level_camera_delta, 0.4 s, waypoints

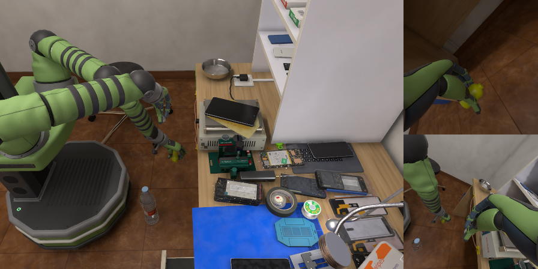R -138 680 746, 3 100 2, 28 -3 96, 13, tips 14 26 147, 23 53 144, 5 56 144. L -143 1205 997, -4 98 20, -100 -3 -2, 41, tips 15 -11 147, 23 -67 145, 6 -67 144. Camera 1560, 1 72 70, 100 -1 0

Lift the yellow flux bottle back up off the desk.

R500457500500500500487t501507500i499495498m500496498 L500457499500500500485t500492500i499509498m500504499
